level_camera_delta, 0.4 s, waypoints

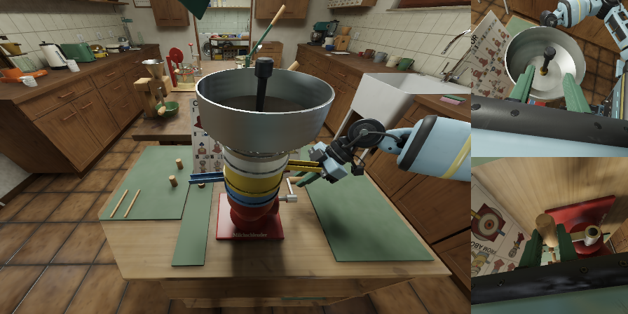R 203 388 324, -56 83 1, 0 1 -100, 23. L -44 -11 243, 77 63 13, 17 -1 -98, 44. Base. Head 0 42. Camera 1287, 0 67 74, 100 0 0

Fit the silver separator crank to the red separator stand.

R474500500500500500477 L500500500 B500500500
